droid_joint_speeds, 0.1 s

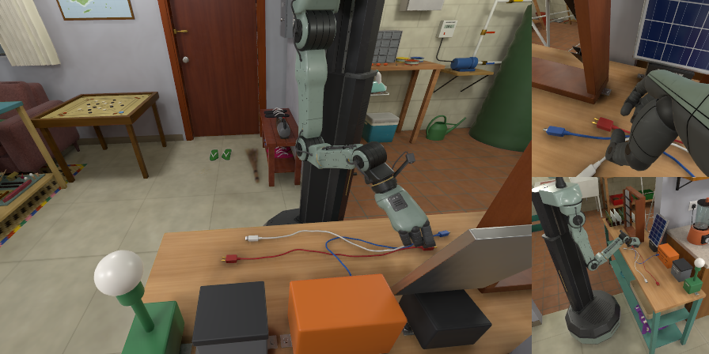R joints -67 1 116 12 -73 27, 204 513 39, -37 31 -87, 63 77 0, 15, tips 22 32 128, 23 81 131, 8 53 89, -14 48 80. Torso joints 560. Base. Camera 837 583 557, -57 -62 -55, -73 68 -1

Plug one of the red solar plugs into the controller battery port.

[-0.23, 0.10, -0.32, -0.16, 0.25, 0.16, 0.87, 0.000, 0.000, 0.000, 0.000, 0.000, 0.000, 0.000, 0.000, 0.000, 0.000, 0.000, 0.000, -0.001, 0.000, 0.000, 0.00]
